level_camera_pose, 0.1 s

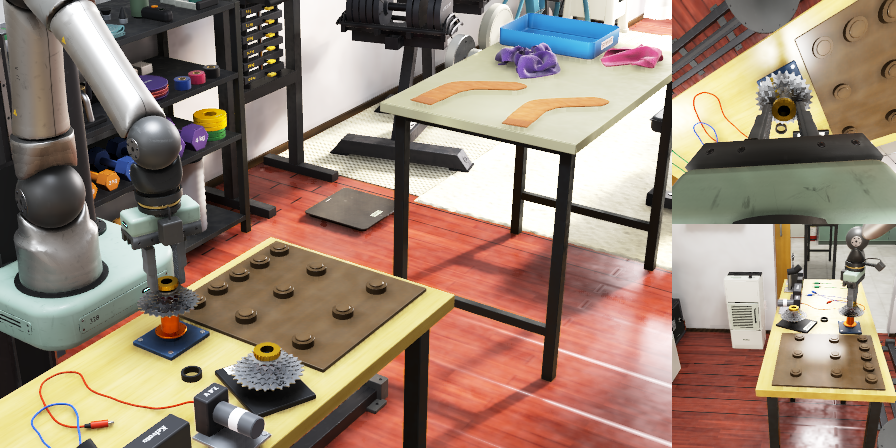R -270 795 1461, 0 100 0, 85 0 53, 34. Camera 900, -1 43 90, 100 1 0
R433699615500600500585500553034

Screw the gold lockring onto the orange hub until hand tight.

R433699615500600500594500534024
